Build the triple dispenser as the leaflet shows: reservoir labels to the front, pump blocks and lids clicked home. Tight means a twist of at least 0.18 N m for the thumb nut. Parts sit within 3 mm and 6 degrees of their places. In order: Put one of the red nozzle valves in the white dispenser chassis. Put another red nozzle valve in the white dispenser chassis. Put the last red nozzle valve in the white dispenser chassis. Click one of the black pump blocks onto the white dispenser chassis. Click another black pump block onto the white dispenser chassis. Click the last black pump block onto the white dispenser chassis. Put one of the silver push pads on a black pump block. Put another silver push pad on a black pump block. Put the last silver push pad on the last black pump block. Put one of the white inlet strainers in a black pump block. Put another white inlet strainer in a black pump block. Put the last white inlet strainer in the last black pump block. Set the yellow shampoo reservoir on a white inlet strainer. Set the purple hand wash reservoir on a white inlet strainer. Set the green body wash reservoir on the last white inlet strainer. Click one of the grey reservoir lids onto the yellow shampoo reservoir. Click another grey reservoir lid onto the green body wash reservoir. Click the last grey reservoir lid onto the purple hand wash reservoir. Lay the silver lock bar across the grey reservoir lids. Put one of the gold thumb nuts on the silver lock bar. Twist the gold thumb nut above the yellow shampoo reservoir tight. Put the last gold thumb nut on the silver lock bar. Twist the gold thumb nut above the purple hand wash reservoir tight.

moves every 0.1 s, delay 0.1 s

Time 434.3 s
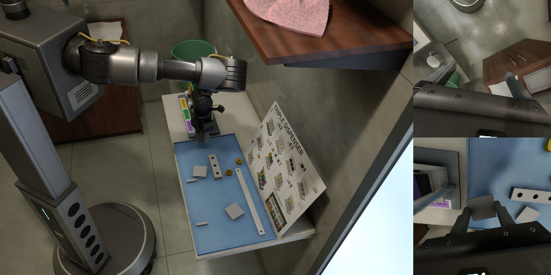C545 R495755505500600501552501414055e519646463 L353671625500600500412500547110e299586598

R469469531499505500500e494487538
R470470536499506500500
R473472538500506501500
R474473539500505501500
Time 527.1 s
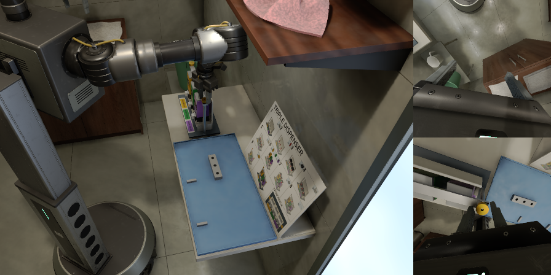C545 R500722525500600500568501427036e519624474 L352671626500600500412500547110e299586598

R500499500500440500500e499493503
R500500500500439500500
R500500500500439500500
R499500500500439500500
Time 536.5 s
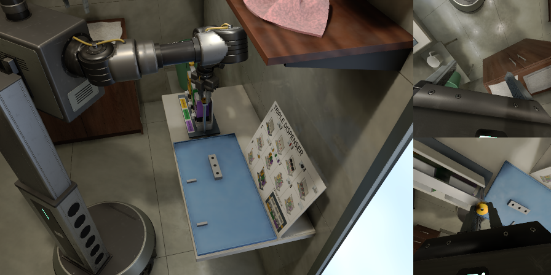C545 R500722524500600500573501431025e519626473 L352670626500600500412500547110e299586598

R500500500500561500500
R500500500500560500500e501504499
R500500500500560500500
R500500500500561500500
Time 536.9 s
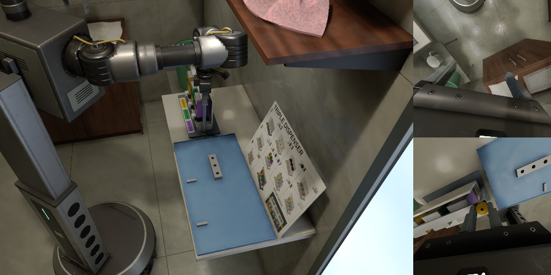C545 R500722524500600501493501400025e519629472 L352671626500600500412500547110e299586598

R500500500500562500500e500502500
R500500500500561500500
R500501500500561500500e500499502
R500501500500561500500e500497502
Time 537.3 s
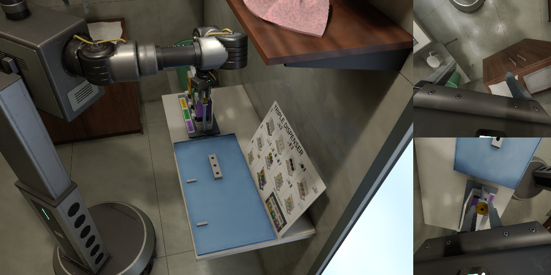C545 R500722524501600500419501441025e519630472 L352670626500600500412500547110e299586598

R500501500500562500500
R500501500500562500500e500502500
R500501499500561500500
R500501499500559500500
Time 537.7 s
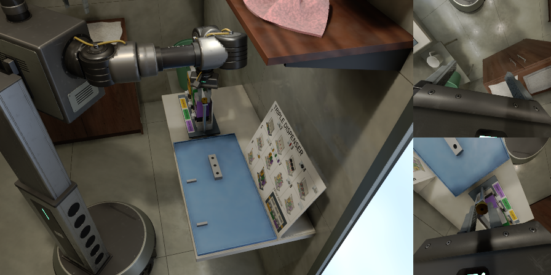C545 R500722524501600500401501514025e519630473 L352671626500600500412500547110e299587598

R500501499500541500500 L500500500
R500501500500519500500
hold
hold
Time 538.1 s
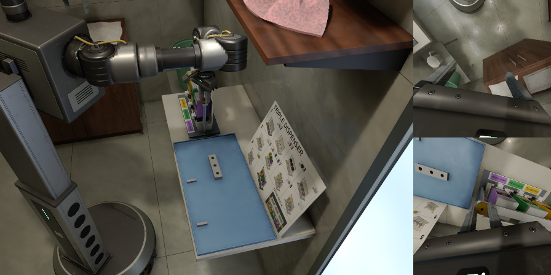C545 R500722524500600499433501574025e519632472 L352671626500600500412500547110e299587598

R500500500500499500511
hold
hold
hold
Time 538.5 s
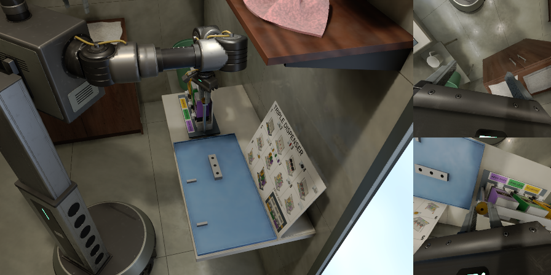C545 R500722524500600499433501574025e519632472 L352671626500600500412500547110e299587598

R500500499500498500500
R500500499500480500500e500495501
R500500500500457500500
R500499501500443500500
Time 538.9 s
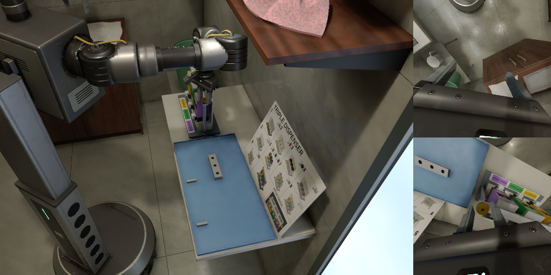C545 R500722524501600500420501560036e519631472 L353670626500600500412500547110e299586598

R500500500500440500500
R500500500500439500500e500495501
R500500500500438500500
R499499500500439500500
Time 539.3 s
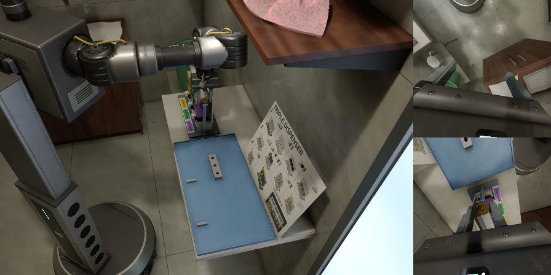C545 R500722525501600500402501478036e519629473 L352671626500600500412500547110e299586598

R500500499500439500500e500495500
R500500500500440500500
R500500500500440500500e499492503
R500499500500439500500
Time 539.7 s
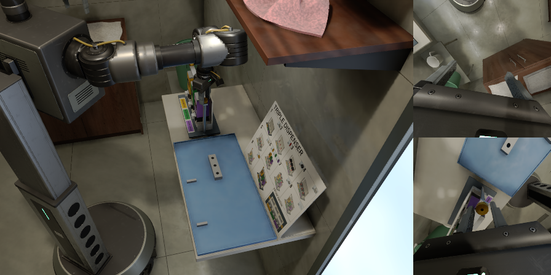C545 R500722524500600500445500417036e519627473 L352671626500600500412500547110e299587598

R500499500500439500500
R499500500500440500500
R500500500500439500500
R500500500500439500500e499494503
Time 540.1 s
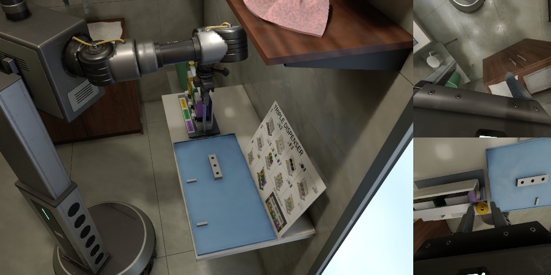C545 R500722525500600500539500408036e519625474 L352671626500600500412500547110e299586598

R500500500501439500500
R500500500501439500500
R500500499500439500500e499493503
R500499500500439500500
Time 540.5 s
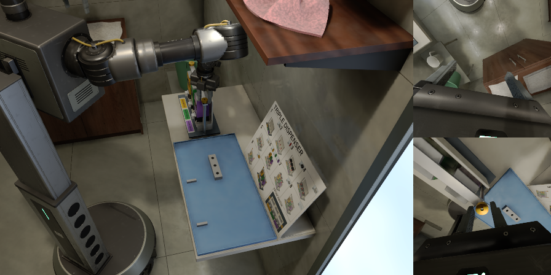C545 R500722524500600500596501471036e519623474 L352671626500600500412500547110e299586598

R500499500500439500500e500500500
R500500500500439500500
R500500499500439500500
R500500500500440500500
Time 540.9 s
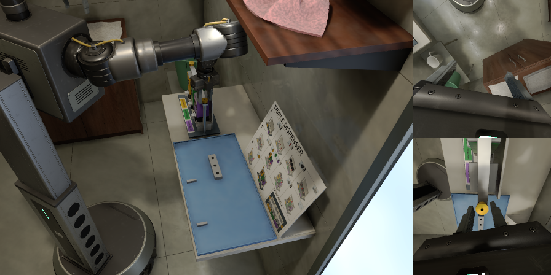C545 R500722524500600500589500546036e518622475 L352671626500600500412500547110e299587598

R500500499500439500500e500502500
R500500500500439500500
R500500500500440500479
R500500500500459500500
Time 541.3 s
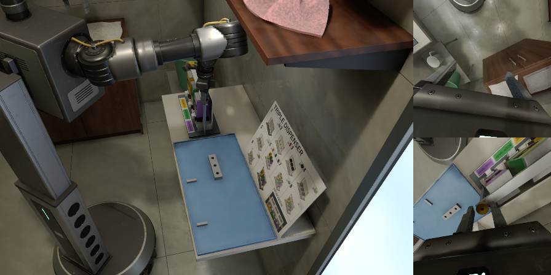C545 R500722524500600500511500599036e518622475 L352671626500600500412500547110e299586598

R500500500500482500500
hold
R500500499500502500500
R500500499500520500500
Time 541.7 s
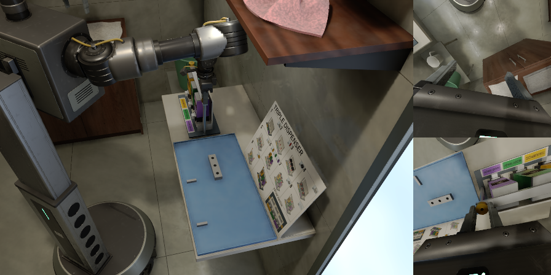C545 R500722524500600500485500599026e518622476 L352671626500600500412500547110e299586598

R500500499500543500500
R500500500500557500500
R500500500500560500500
R500500500500561500500e501504498
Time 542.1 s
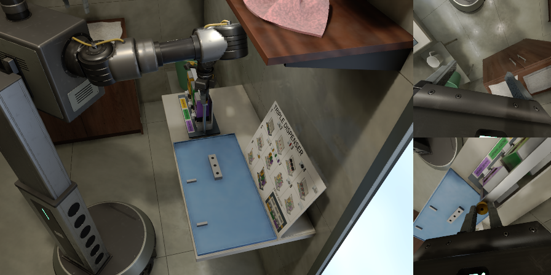C545 R500722524500600500545500589025e519623475 L352671626500600500412500547110e299586598

R500500500500560500500
R500500500500561500500
R500500500500561500500e501505497
R500500500500561500500
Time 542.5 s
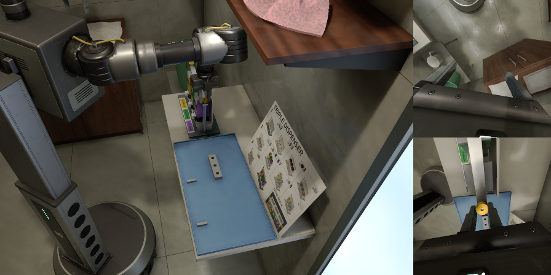C545 R500722524500600500594500534025e519626474 L352671626500600500412500547110e299586598

R500500500500561500500
R500500500500561500500e501504498
R500500500500561500500
R500500500500561500500
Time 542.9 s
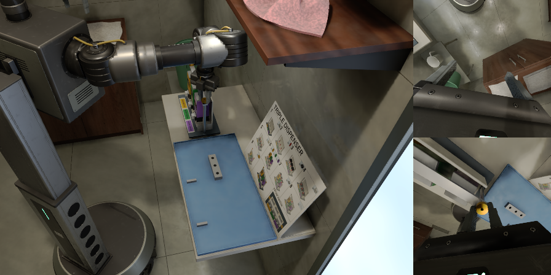C545 R500722524500600500586500449025e519628473 L352671626500600500412500547110e299586598

R500500500500561500500e501504499
R500500500500562500500
R500500500500561500500
R500500500500560500500e500502500
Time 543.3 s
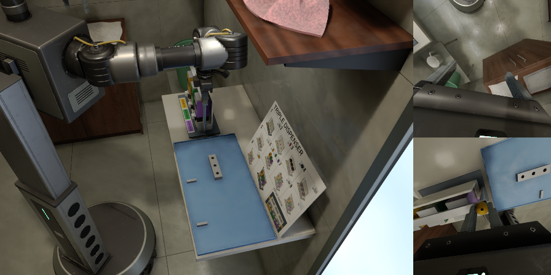C545 R500722524500600500505500400025e519630472 L352671626500600500412500547110e299587598

R500500500500561500500e500499501
R500500500500562500500e500496502
R500500500500561500500
R500500500500561500500e500500500
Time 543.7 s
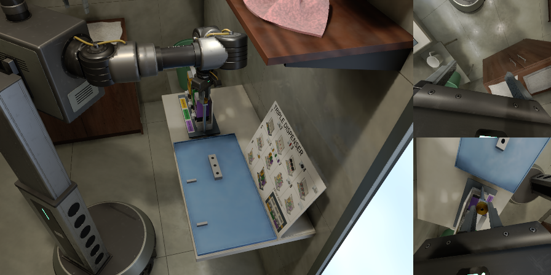C545 R500722525500600500434500425025e519630472 L352671625500600500412500547110e299587598

R500500499500560500500
R500501499500560500500e500496501
R500501499500561500500
R500501499500561500500e500499501
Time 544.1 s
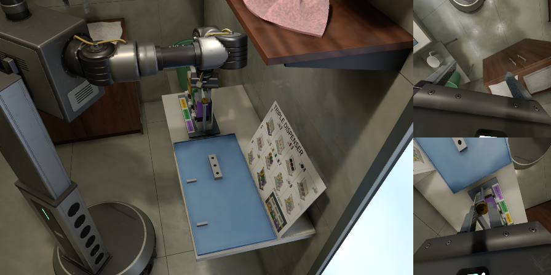C545 R500722525500600500400500502025e519630473 L352671626500600500412500547110e299586598

R500501499500559500500
R500501499500542500500
R500500499500519500500
hold
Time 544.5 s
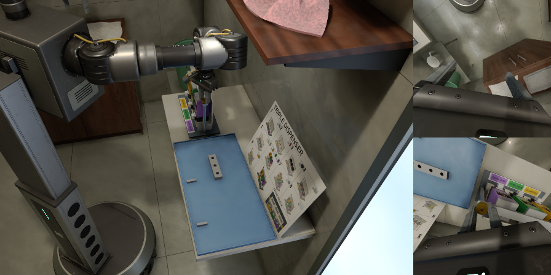C545 R500722525500600500430500571025e519630473 L352671626500600500412500547110e299586598

hold
R500500499500500500511
hold
hold
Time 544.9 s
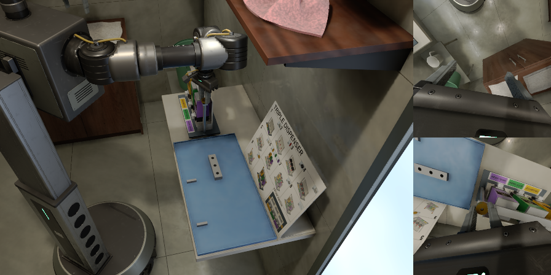C545 R500722524500600500433500574032e519630472 L352671626500600500412500547110e299586598

hold
R500500501500498500500
R500499501500480500500
R500499500500458500500
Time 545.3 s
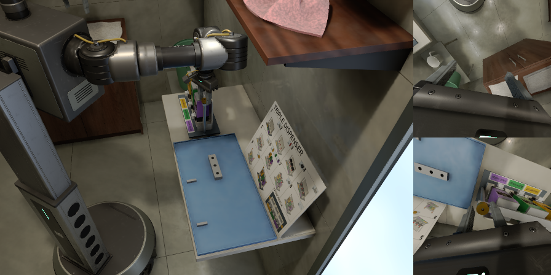C545 R500723524500600500432500573036e519631472 L352671626500600500412500547110e299586598

R500499500500444500500e501494502
R500500500500441500500
R499500500500441500500
R499500500500440500500e501494501
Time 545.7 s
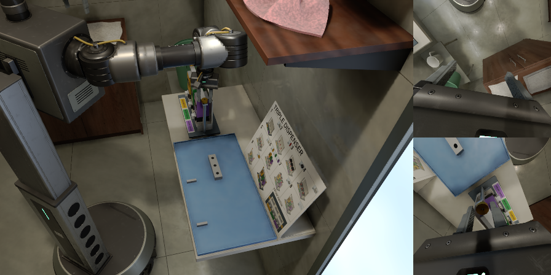C545 R500722524500600500400500502036e519629473 L352671626500600500412500547110e299587598

R500500500500439500500
R500499500500441500500
R500500499500441500500e500496500
R500500500500440500500
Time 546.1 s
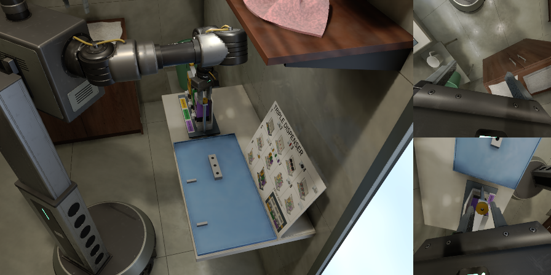C545 R500722524500600500433500426036e519627473 L352671626500600500412500547110e299586598

R500500500501440500500e499492502
R500500500501441500500
R500500500500440499500
R500500500500440499500
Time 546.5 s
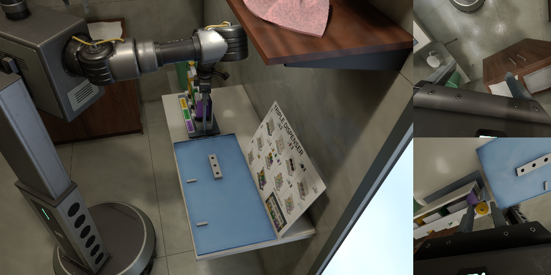C545 R500722524500600501512501401036e519624474 L353671626500600500412500547110e299586598

R500499500500440500500
R500500499500441500500e499493502
R500500500500440500500
R500499500500440500500
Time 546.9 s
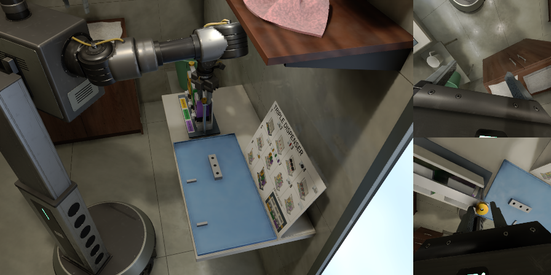C545 R500722524500600500584500445036e519623475 L352671626500600500412500547110e299586598

R500500500500441500500e501503498
R499500500500440500500
R500500499500441500500
R500500500500441500479
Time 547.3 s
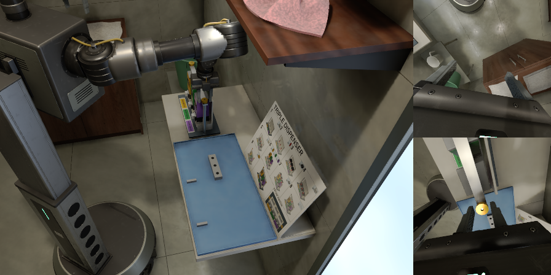C545 R500722524500600500599500516036e518622475 L352671626500600500412500547110e299586598

R500500499500459500500
R500500500500482500500
hold
R500500500500502500500
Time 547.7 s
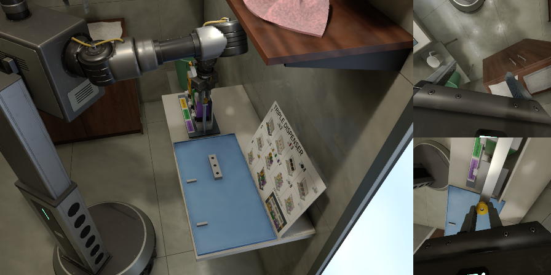C545 R500722524500600500573500568025e518622476 L352671626500600500412500547110e299586598

R500500500500519500500
R500500500500539500500e501501498
R500500500500552500500
R500500500500556500500
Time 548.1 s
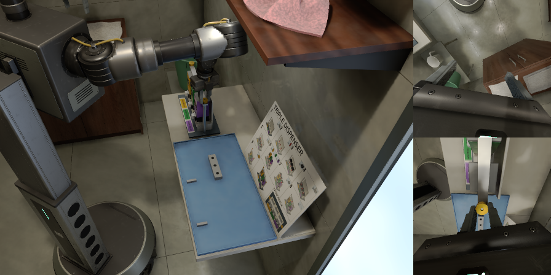C545 R500723524500600500593500538025e518622475 L352671626500600500412500547110e299586598

R500500500500556500500
R500500500500556500500e502504496
R500500500500555500500
R500500500500556500500
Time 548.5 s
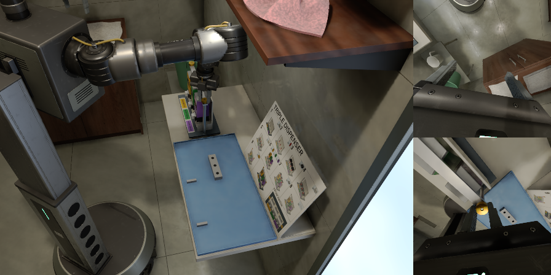C545 R500723524500600500591500460025e519624474 L352671626500600500412500547110e299586598

R500500500500556500500e501503498
R500500500500556500500
R500500500500556500500
R500500500500554500500
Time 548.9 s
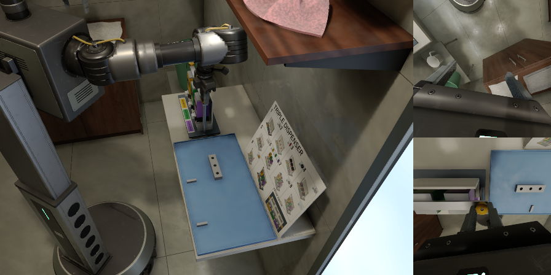C545 R500723524500600500534500406025e519626474 L352671626500600500412500547110e299586598

R500500500500542500500e501501499
R501500500500527500500
R501500500500518500500
R501500500500515500500
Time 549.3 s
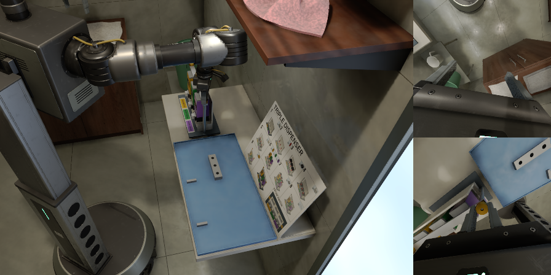C545 R500723524500600500482500402025e519627473 L352671626500600500412500547110e299586598

R501500500500514500500
R501500500500514500500
R501500500500514500500
R501500500500515500500
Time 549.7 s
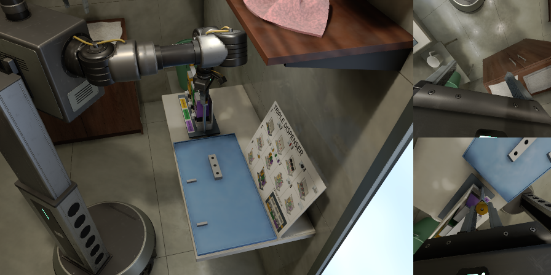C545 R500723525500600500464500407025e519628473 L352671626500600500412500547110e299586598

R501500500500515500500
R501500500500514500500
R501500500500514500500
R501500500500514500500
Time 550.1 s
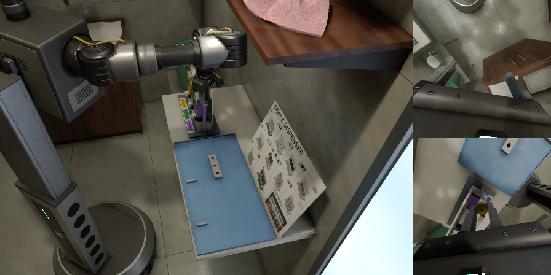C545 R500723525500600500445500416025e519629473 L352671626500600500412500547110e299586598

R501500500500515500500
R501500499500515500500
R501500499500515500500
R501500499500514499500e500497501
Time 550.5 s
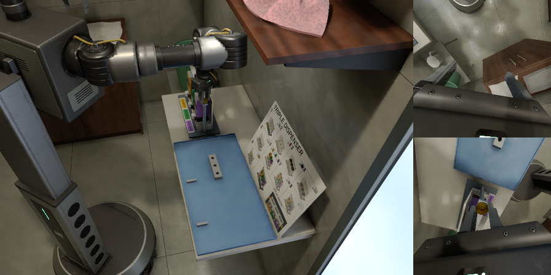C545 R500723525500600500427500431025e519630473 L352671626500600500412500547110e299586598

R500500500500511499500
R500500500500508500500
R500500500500506500500
R500500500500499500500
